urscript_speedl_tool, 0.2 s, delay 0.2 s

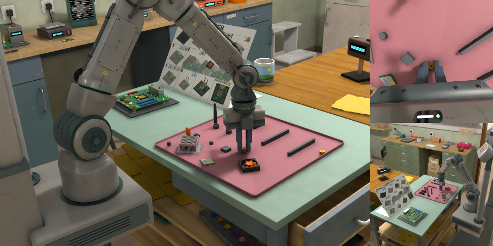R 138 607 1153, 0 100 0, 99 0 12, 13. Base. Camera 626, -2 41 91, 100 6 0

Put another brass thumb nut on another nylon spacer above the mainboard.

speedl(in_tool([0.189, -0.067, -0.080, -0.01, 0.01, -0.86]), a=5)
rq_move(255)
set_base([0.000, 0.000, 0.00])
